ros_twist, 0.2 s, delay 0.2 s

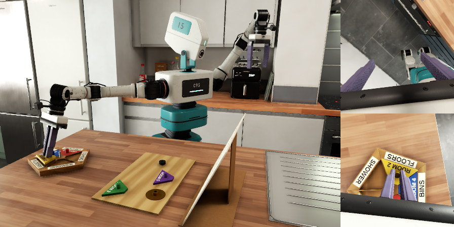R 150 -812 55, 6 -30 -95, -96 -27 2, 14. L 362 250 376, 0 0 -100, 0 -100 0, 128. Base. Camera 1263 -991 488, -78 57 -25, 59 81 0

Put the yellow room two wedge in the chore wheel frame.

right_twist: {linear: {x: -0.001, y: 0.003, z: -0.016}, angular: {x: 0.11, y: 0.01, z: 0.00}}
right_gripper: {position: 0.000}
left_twist: {linear: {x: 0.000, y: 0.000, z: 0.000}, angular: {x: 0.00, y: 0.00, z: 0.00}}
left_gripper: {position: 0.128}
cmd_vel: {linear: {x: 0.000, y: 0.000}, angular: {z: 0.00}}
